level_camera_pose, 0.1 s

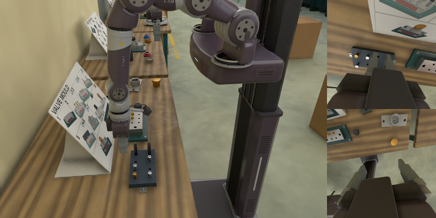R -38 341 1275, 0 100 0, -8 0 100, 94. L -146 571 709, 0 100 1, -7 -1 100, 24. Base. Camera 658, -1 51 86, 100 2 0
R490585569500600500492500600094 L464643427500600501493499600024 B500500500

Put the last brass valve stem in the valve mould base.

L469645414500600500493500600024
